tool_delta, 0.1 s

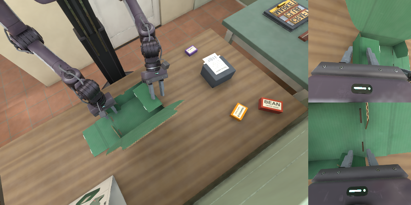R -283 700 264, 8 99 -11, -82 0 -57, 40. L -44 644 328, 9 74 -66, -82 -33 -48, 41. Base. Camera 732, -9 91 41, 100 9 0

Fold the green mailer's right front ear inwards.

R498494485500500500501 L493495505502498501499 B500500500
